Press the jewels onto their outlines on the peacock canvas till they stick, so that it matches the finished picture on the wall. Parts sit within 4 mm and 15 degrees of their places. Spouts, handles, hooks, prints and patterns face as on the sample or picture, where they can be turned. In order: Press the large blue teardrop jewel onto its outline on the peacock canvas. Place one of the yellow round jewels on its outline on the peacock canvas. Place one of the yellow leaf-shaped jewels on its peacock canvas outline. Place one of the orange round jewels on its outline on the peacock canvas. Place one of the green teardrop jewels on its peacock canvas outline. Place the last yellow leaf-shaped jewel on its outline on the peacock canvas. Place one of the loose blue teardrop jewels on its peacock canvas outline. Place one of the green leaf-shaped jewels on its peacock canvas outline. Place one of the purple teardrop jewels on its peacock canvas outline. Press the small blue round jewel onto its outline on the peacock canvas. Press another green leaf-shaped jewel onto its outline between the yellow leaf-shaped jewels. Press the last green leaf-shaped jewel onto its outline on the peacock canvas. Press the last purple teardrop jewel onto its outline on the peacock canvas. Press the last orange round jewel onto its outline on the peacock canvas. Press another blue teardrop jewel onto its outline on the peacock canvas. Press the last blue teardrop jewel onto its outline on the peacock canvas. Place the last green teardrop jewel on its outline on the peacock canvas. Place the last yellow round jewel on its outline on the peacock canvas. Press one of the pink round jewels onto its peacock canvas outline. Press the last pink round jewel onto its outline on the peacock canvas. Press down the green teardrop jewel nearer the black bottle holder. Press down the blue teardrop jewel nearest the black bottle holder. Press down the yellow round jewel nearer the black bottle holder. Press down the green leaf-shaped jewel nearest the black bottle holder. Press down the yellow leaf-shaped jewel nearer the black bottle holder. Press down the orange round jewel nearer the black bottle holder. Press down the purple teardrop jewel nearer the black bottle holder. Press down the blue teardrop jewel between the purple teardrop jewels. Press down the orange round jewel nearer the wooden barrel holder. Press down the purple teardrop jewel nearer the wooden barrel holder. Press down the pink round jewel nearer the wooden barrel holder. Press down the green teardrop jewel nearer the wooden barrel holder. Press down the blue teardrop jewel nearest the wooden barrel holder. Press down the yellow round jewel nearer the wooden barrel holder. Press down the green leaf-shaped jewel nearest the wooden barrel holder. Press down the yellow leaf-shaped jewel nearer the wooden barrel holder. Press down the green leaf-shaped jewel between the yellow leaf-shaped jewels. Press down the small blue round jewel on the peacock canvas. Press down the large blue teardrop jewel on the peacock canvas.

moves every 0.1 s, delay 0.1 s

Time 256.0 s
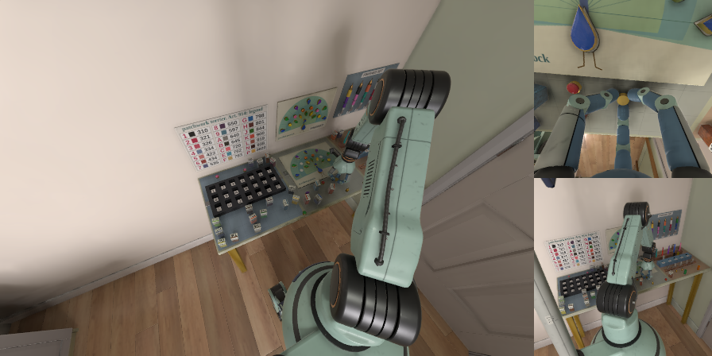C554 R586682383500600500600500501020t500482646i515509646m484510646e566549334

hold
hold
Rt500499500
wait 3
R500499500m499501500
R500495500i501501500
R500490500500501500500i501500500m499500500
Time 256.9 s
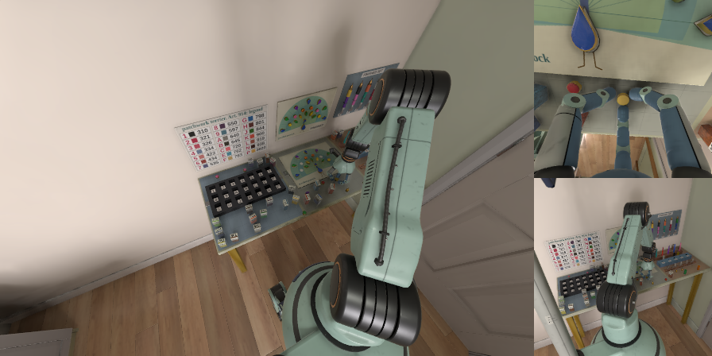C554 R586681383500600500600500501024t500479647i516510647m482511646e566548334

R501487497500503500500i501500500m500499500
R502488494500505500500
R503490493500505500500i501500500
R503492495500505500500
R501495497
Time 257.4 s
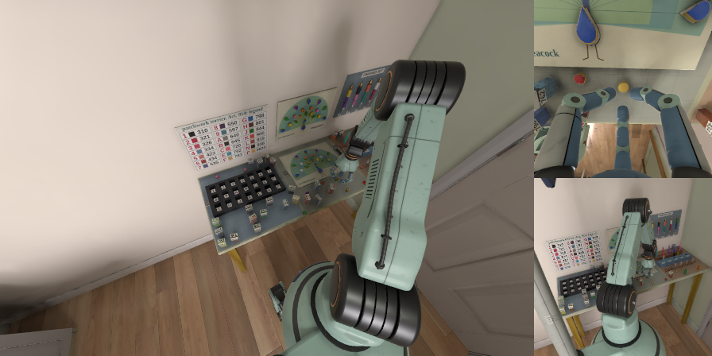C554 R587675380500600500600500492025t500479647i518510647m482510646e565544330

hold
hold
hold
R501499498500501500500t500505500i496498500m504498500
R503499495
R503501494t500505500i496497500m504498500
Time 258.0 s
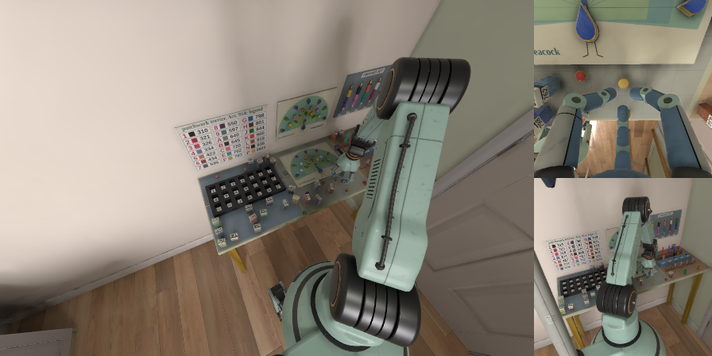C554 R588675379500600500600500491018t500484647i515509647m485509647e566543329

R502504494t500505500i496497500m504498500
R502506495t500505500i496497500m504498500
R502506496t500505500i495498500m504498500
R502505497t500502499i496498498m503498498
R501506499t500509495i488493493m512493493
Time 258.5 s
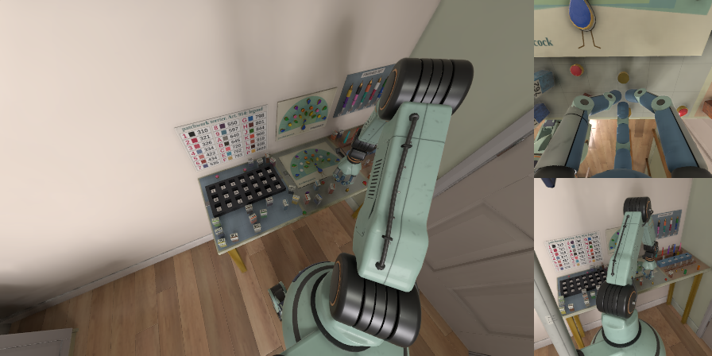C554 R589677377500600500600500491006t500490646i509506646m490506646e567543330

R500507500t500503499i496498498m504498498
R500508500t500507497i491495495m508495496
R500508500t500501500i499499500m501500500
R500507501
R499504503
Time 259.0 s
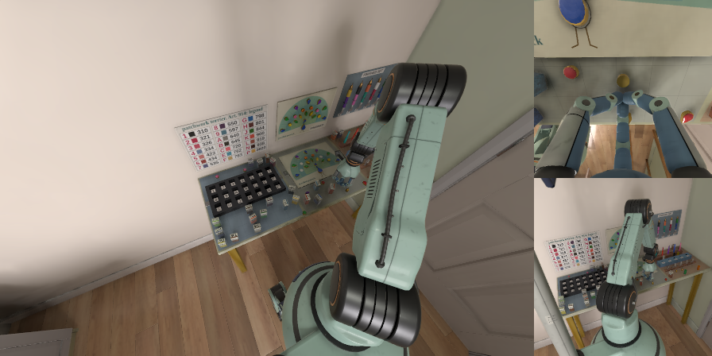C554 R589681377500600500600500491000t500492645i507504645m493504645e567546331

R497501505t500499500i500500501m499500500
R496500506t500501500i498499500m501499500
R497500508i498499499
R497500508t500505498i494496496m506497497
R496500508t500499501i502501501m499501502
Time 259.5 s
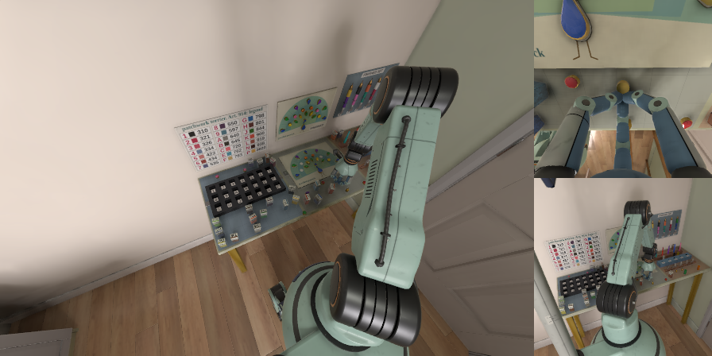C554 R587682381500600500600500491000t500492646i506504645m493504645e566548333

R496499508m499501502
R497500508
R497500507
R498500506
R499500503
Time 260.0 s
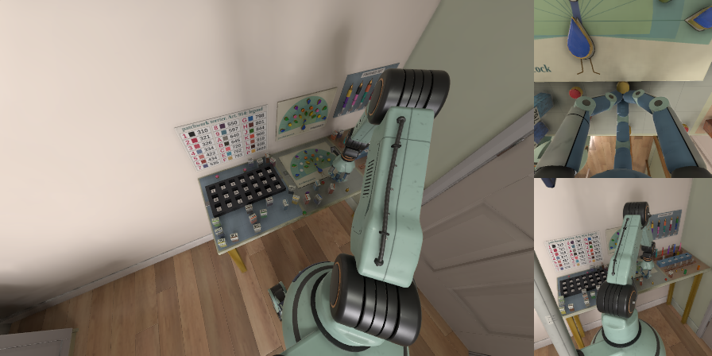C554 R585681384500600500600500491003t500491647i508506647m491505647e565549334

R499500501
Rt500499500
hold
Ri502499500
hold
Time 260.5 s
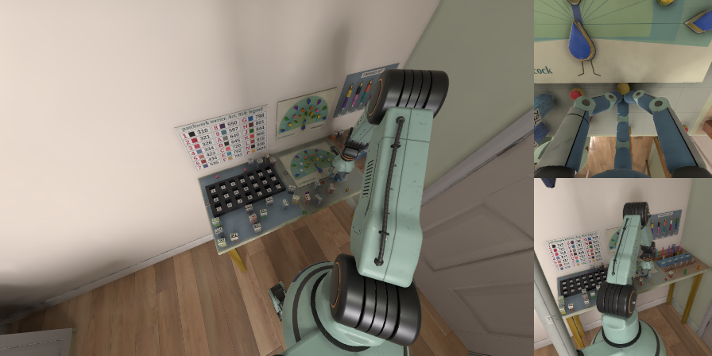C554 R585681384500600500600500491003t500490646i508506647m491505647e565549334

Rt500499500
R499497502
R499493503i502498500
R499491504
R498492505
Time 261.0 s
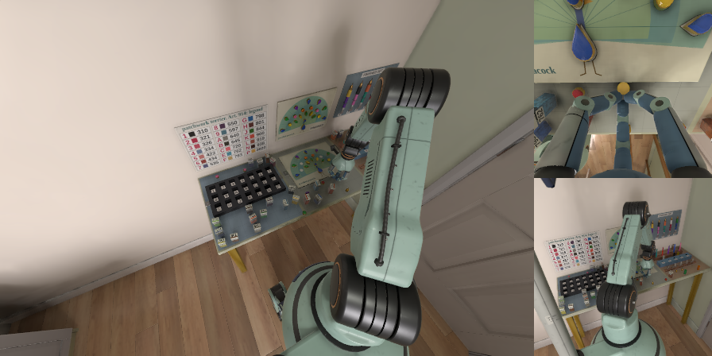C554 R585679385500600500600500491004t500490646i508506646m491505647e565548333

R497493507i502498501
R496495508
R496497509
R496499509i499501499
R496500509i498501499
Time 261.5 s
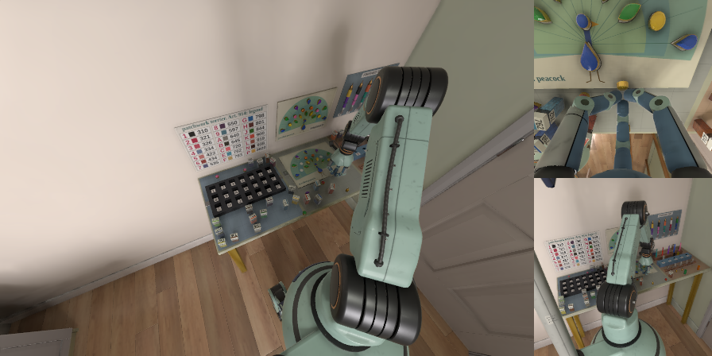C554 R582676390500600500600500491004t500490646i510504647m491505647e563548334

R496501509
R496501510
R496500509
R496498508
R497497506
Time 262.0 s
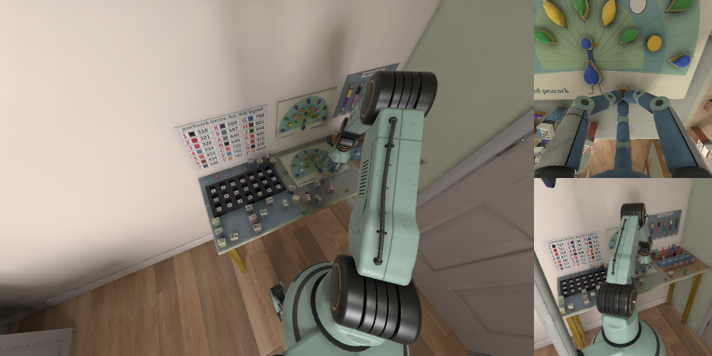C554 R580676394500600500600500491004t500489646i509505646m491505647e562551336

R499496504
R500495502
hold
hold
R500499500t500499500i501501500m499501499
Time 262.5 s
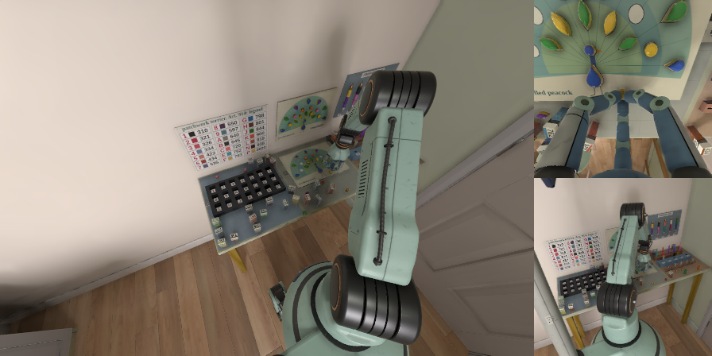C554 R580675396500600500600500491004t500489646i509505646m491505647e562550336

R500495500t500489500i510506500m490506499
R500490499m490506500
R501487497
R502488496
R502493495
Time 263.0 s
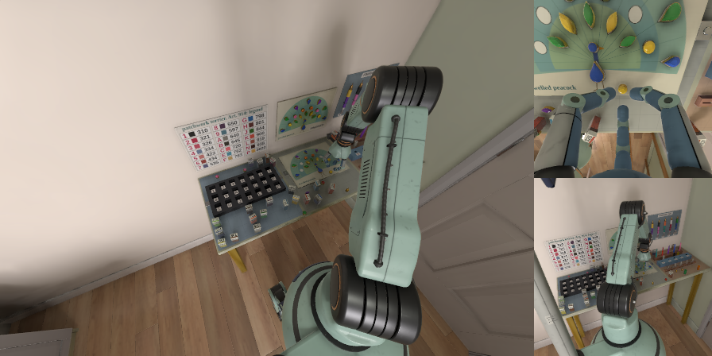C554 R580669394500600500600500491026t500479646i518511646m482511647e561547333

R502499494
hold
R501500499
hold
hold
hold
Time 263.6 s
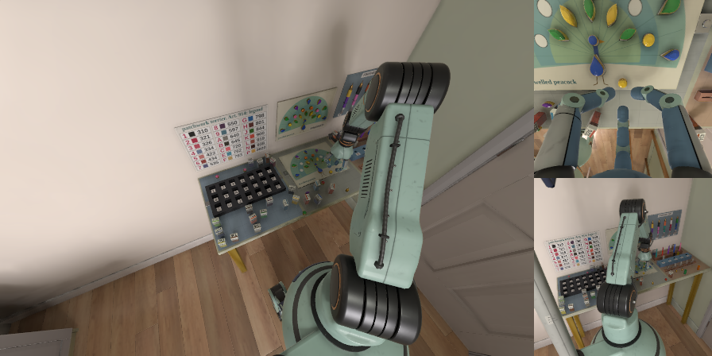C554 R581669393500600500600500491027t500479646i519511646m482511647e562546332

R499506501
R499513502
R499520502
R499523502
R500518501
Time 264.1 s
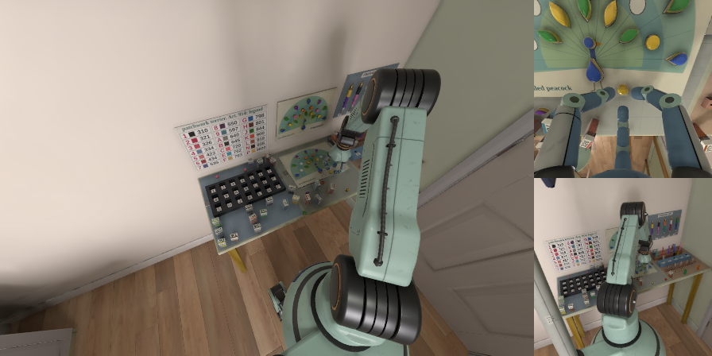C554 R580677394500600500600500491027t500479646i519511646m482511647e562551336

R500511500
R500505500
R500503500
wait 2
Rt500504500i497498500m505497500
hold
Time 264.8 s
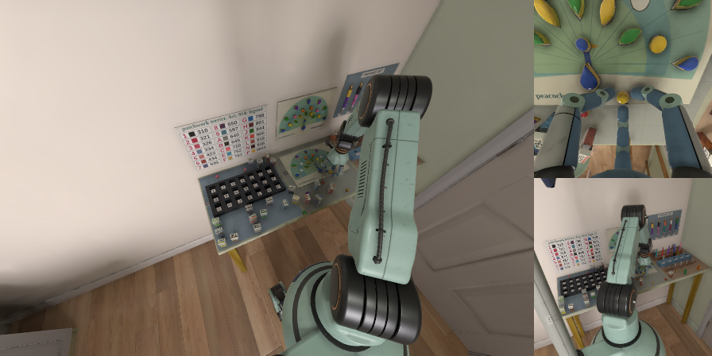C554 R580680394500600500600500491025t500479646i518511646m482510647e562553337

Rt500504500i496498500
Rt500504500i496498500m501499499
Rt500504500i496498500
Rt500501500i499499500m503498499
Rt500500499i499499499m505497498
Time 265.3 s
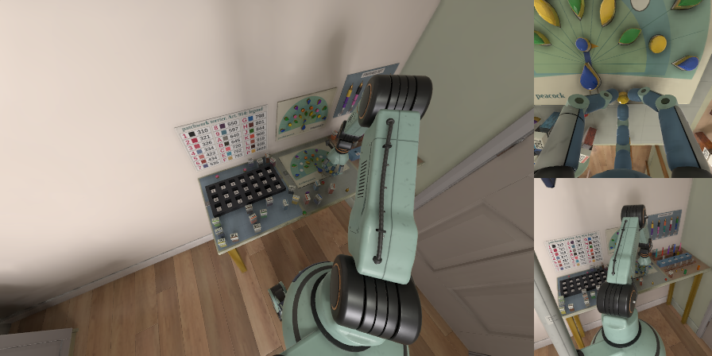C554 R580680394500600500600500491017t500485646i513508646m484509647e562553337

Rt500501499i498498499m507496498
R500501500
Rm506497498
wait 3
R500502501
hold
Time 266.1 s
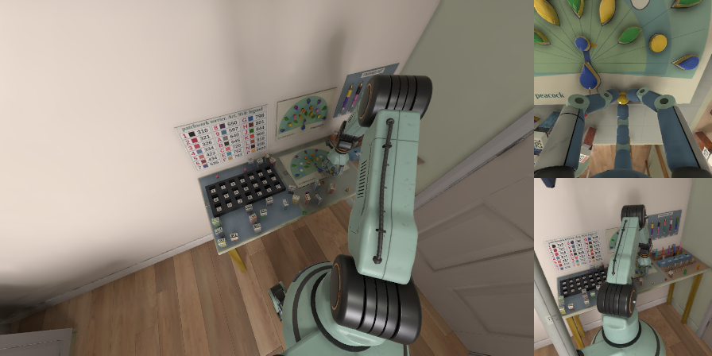C554 R581680394500600500600500491015t500485646i513507646m485508647e562553337

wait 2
R500501501
R500500501
R500498501
R500497501
R500496500i498500499
R500497500i499500499
Rt500501500
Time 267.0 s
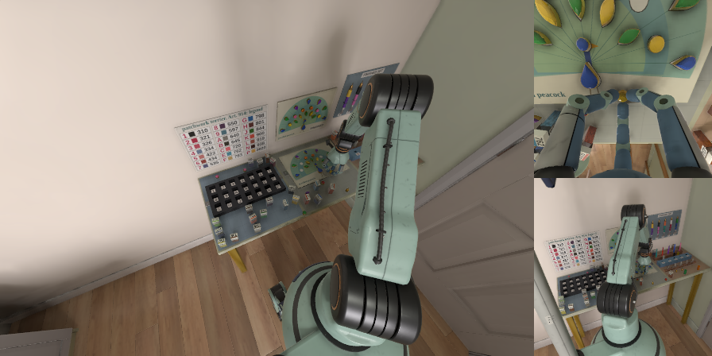C554 R581679394500600500600500491011t500485646i512507645m490506646e562552336

hold
Rt500501501i500500501m498501501
Rt500501500i499499500m501499500
hold
Ri500499500m501500500
Rt500502500i499500500m501500500
R500498500t500492501i508505501m490506501
R499495500
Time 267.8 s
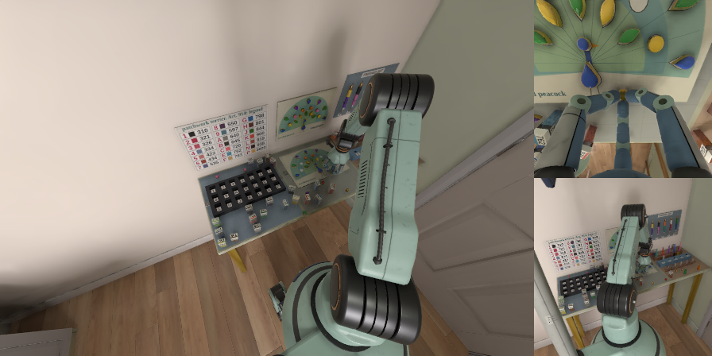C554 R581679394500600500600500491008t500487646i511506645m491505645e562552336

R500493499
R500492499t500497500
R500492500
R500493500
R500495500
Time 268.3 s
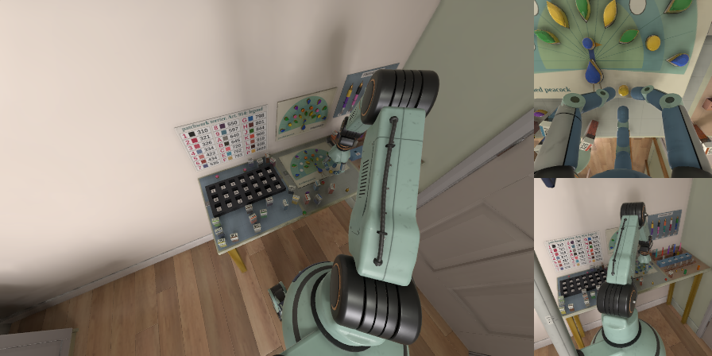C554 R581674394500600500600500491027t500479647i519511646m481511646e562549335

hold
hold
hold
R500507501
R501514501
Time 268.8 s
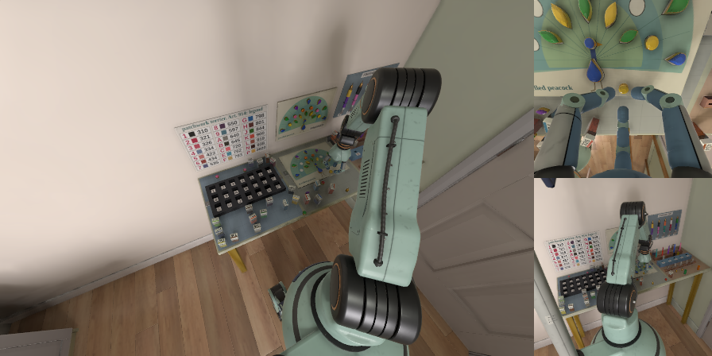C554 R581676394500600500600500491027t500479647i519511646m481511646e562549335

R501515501
R500511501
R500507500
R500504500
hold
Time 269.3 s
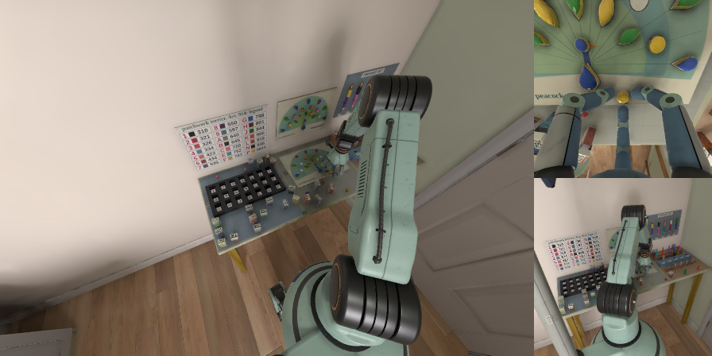C554 R581680394500600500600500491027t500479646i519511646m481511646e563553337

hold
Rt500505500i496498500m504498500
hold
Rm504498500
Rt500505500i496498500m504497500
Ri496498500m499500500
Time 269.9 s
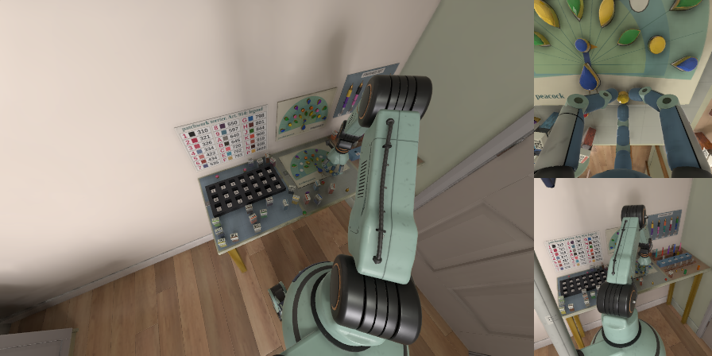C554 R581680394500600500600500491017t500485647i514509646m484509647e563553337

Rt500501500i500499500m502499499
Rt500500499i499499499m504498498
Rt500500499
Rt500502499i497498499m505497498
hold
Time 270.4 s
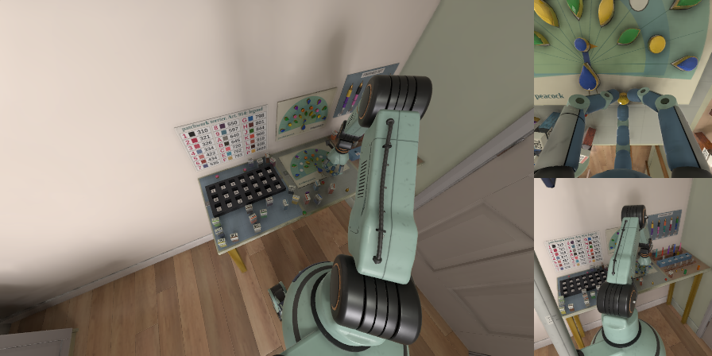C554 R581680394500600500600500491016t500485646i513508646m485509647e563553337

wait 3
R500501500
R500502500
hold
R500501500
hold
R500499501
R500498500
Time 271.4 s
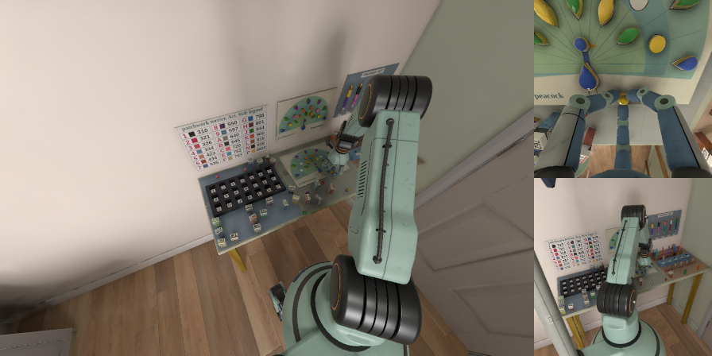C554 R581680394500600500600500491015t500486646i513508646m485509647e563553337

R500497500
R500497500
R500497500
hold
hold
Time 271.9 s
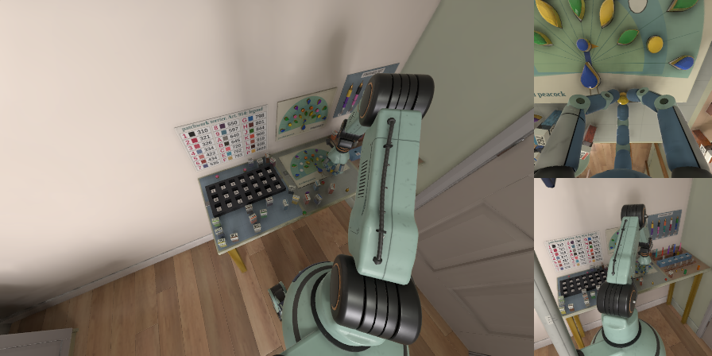C554 R581679394500600500600500491015t500486646i513507646m486508646e562552336

hold
R500495500
R498490500500499500500
R491489500500495500500
R482490501500489500500
R470493503499482500500
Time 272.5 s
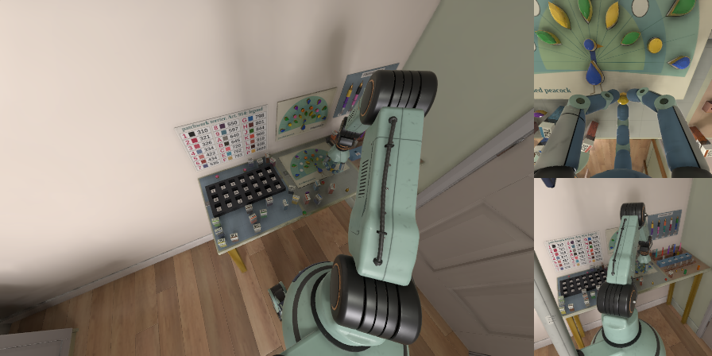C554 R578675394500600500600500497015t500486646i513507646m486508646e560549335

R462496504499478500500
R460498504500477500500
R460500503500477501500
R461501503500477501500
R463502503500478500500
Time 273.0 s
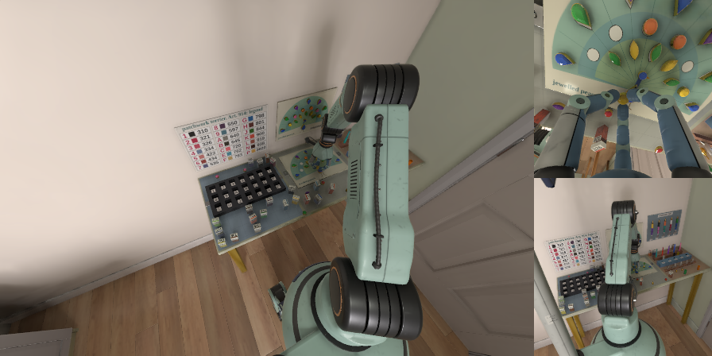C554 R555673396500600500591500542015t500486646i513507646m486508646e549547335

R469503503500482500500
R476504502500486501500
R486505501500491501500
R494506501
R498504501500499500500
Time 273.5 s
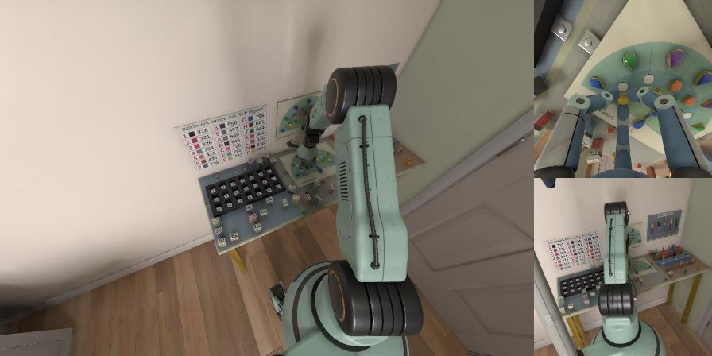C554 R544676396500600500579500562015t500486646i513507646m486508646e543549336

Rm503499499
hold
R500500500
hold
hold
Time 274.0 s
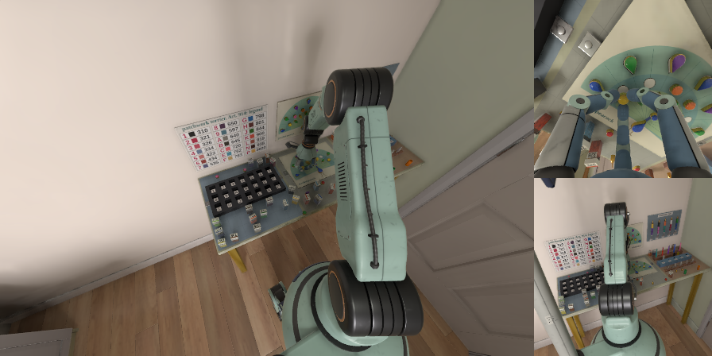C554 R544676397500600500578500562015t500486646i513507646m486509647e543550336

R498502501
R497503501
R498506501
R499509500
R500508500
R500505500
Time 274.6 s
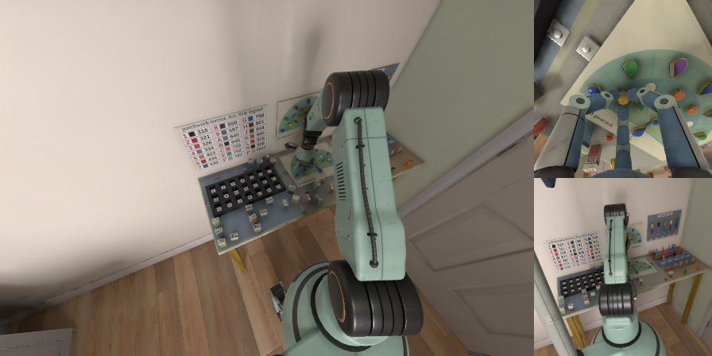C554 R543679397500600499578500562015t500486646i513507646m486509647e542552338

R500503500
hold
hold
Rt500501500i498499499m501499500
R500500500t500501500i499500500m500499500
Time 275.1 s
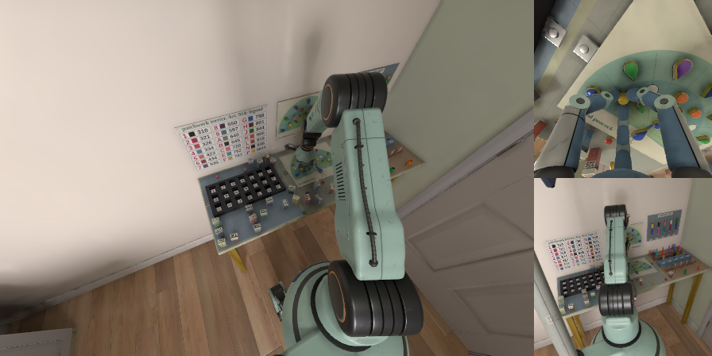C554 R543680397500600500578500562015t500486646i513507646m486509646e542552338

Rt500498500i502501500m498501500
Rt500497500
R500500500i502501500
Rt500499500m499501500
hold
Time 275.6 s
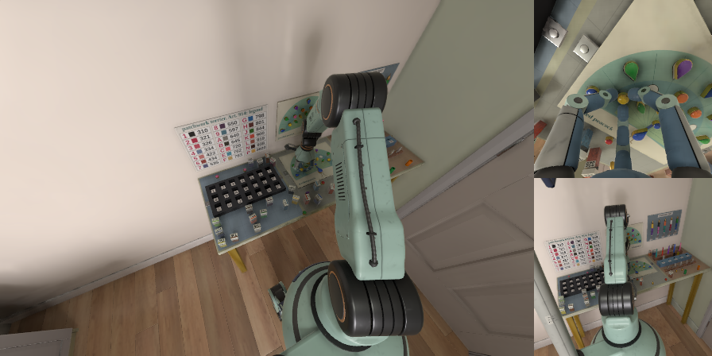C554 R543680397500600500578500562020t500483646i516509646m484510646e542552338

Rt500499500
R500497500i501501500
R500492500
R500490500t500499500
R500494500
R500498500
hold
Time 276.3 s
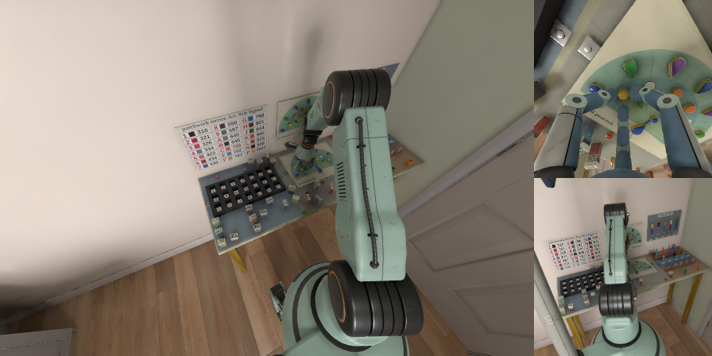C554 R543677397500600500578500562022t500481646i516509646m484510646e542550337

hold
hold
R498493499t500504500i496498500m504497500
R494485499501499500500
R481478500501497501500t500504500i496498500m504497500
R466476500501495502500t500504500i496497500m504497500
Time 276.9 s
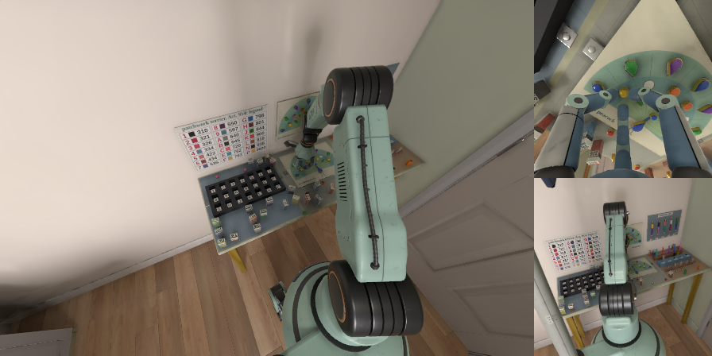C554 R540672397500600500578500563015t500485646i514508647m486508647e540546334

R451480500501494502500t500504500i496497500m504498500
R442488499502492503500t500504500i496498500m504498500
R438494499502491503500t500506498i492496496m508495496
R438498499502492503500t500502500i499499500m501499500
R437499500502492504500t500505498i492496496m508496496
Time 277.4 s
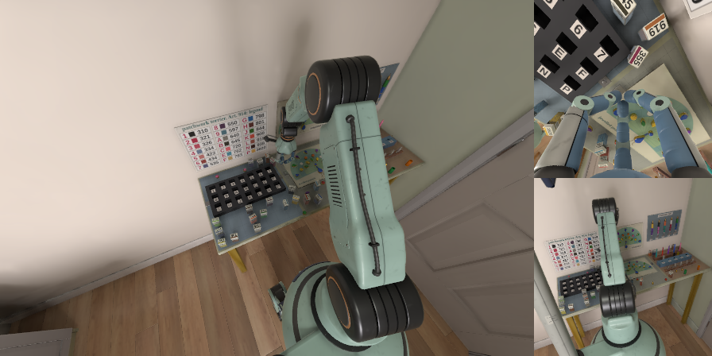C554 R507665396495600503567501574001t500491646i507504645m493504646e527544330

R438500500503491504500t500498501i502501501m499501501
R441502499503491503500t500499501i501501501
R444503499503492503500
R454507500502494503500
R467511500502496502500
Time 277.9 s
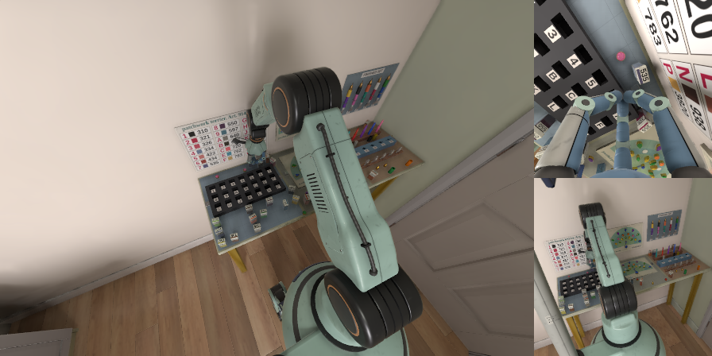C554 R476666395489599507555501584003t500490647i508505647m492504646e513550329

R481512500501497501500
R492510500
R497506500
hold
hold
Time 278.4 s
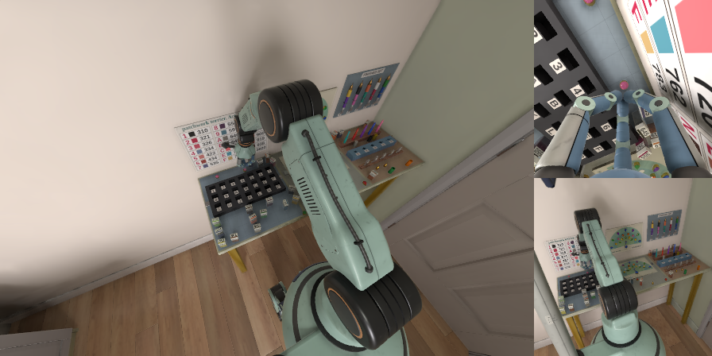C554 R470670395488599507553500585003t500490647i508505647m492504646e510554330

hold
R499502501501497498500t500498500i502501500m498501500
R498504502501494496500
R497507502501490492500
R497509503502488490500
R497513502501491493500
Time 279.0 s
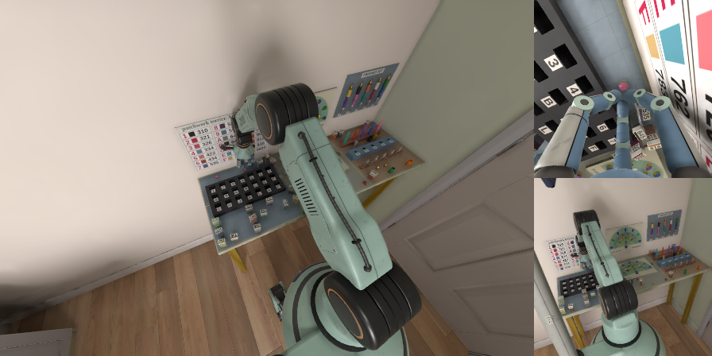C554 R470673396495600508542495591007t500488647i510506647m490505646e506558330

R498515501501495496500
R499514500
R500511500
R500509500500500500500
R500508500
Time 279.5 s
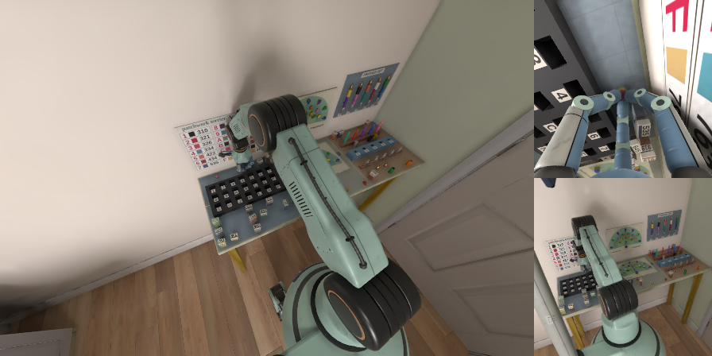C554 R469680396500600509536491593007t500488647i510506647m490505646e504563332

R500505500
hold
hold
R502502498500505500500
R503502496500511501500
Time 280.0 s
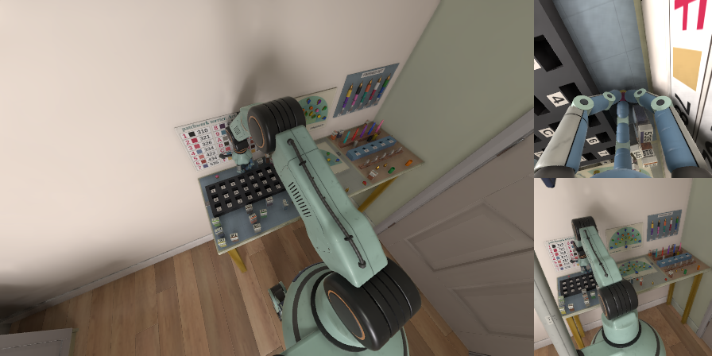C554 R469681396500600509537491593007t500489647i510506647m491506646e504563332

R504502496499512501500m499500501
R504501497499510501500i499499500
R502502498
R501502499500502500500
hold
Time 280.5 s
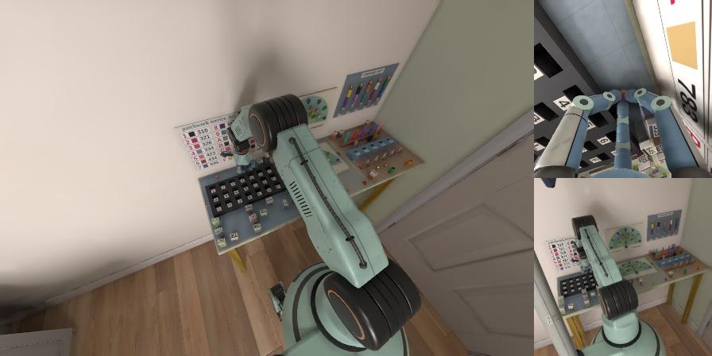C554 R471681395500600509551492586008t500488647i510506647m490506647e505562332

hold
hold
R500497499t500498500i501500500m498501500
R500493499t500493500i505503500m494504500
R500491500499500500500i506503500
R499491501497500500500t500496500i504503500m496502500
